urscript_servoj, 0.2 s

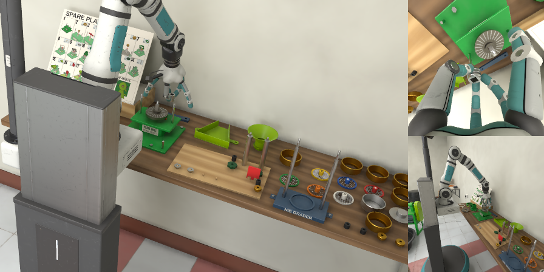R joints 8 10 125 6 33 -17, 525 -52 190, 22 2 -97, 97 8 22, 23, tips 0 -20 147, 89 -29 145, 10 14 146, -13 17 147, -89 -29 145. Torso joints 703. Base. Camera -1106 -655 1119, 82 22 -53, 34 -93 13
servoj([0.1419, 0.1675, 2.1828, 0.1007, 0.5743, -0.3018])
rq_move(217)
set_thumb([0.000, -0.020, 0.147])
set_index([0.089, -0.029, 0.145])
set_middle([0.010, 0.014, 0.146])
set_ring([-0.013, 0.017, 0.147])
set_little([-0.089, -0.029, 0.145])
set_torso([0.703])
set_base([0.000, 0.000, 0.0000])

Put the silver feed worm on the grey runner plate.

servoj([0.0304, 0.1978, 2.1668, 0.0699, 0.5581, -0.1481])
rq_move(241)
set_thumb([0.000, -0.008, 0.140])
set_middle([0.006, 0.007, 0.142])
set_ring([-0.008, 0.006, 0.142])
set_little([-0.090, -0.029, 0.145])
